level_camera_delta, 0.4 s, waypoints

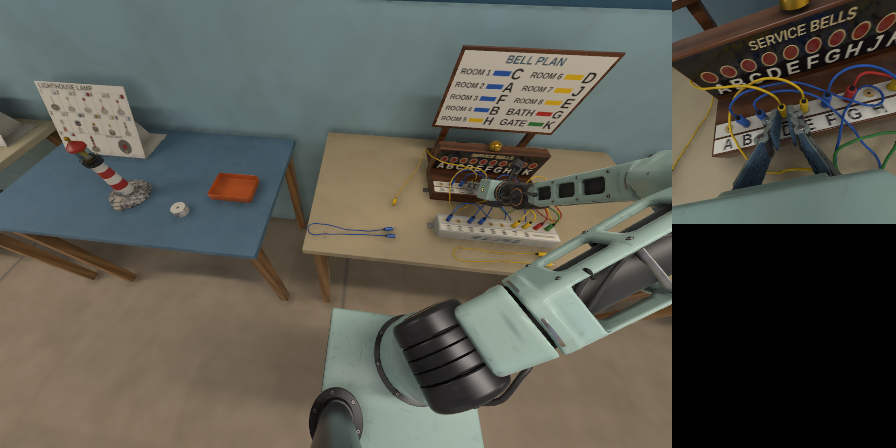R 512 617 573, 9 66 74, 99 0 -12, 13. Base. Camera 686, 0 84 55, 100 0 0

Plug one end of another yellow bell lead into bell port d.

R500503499499500500510 B500500500
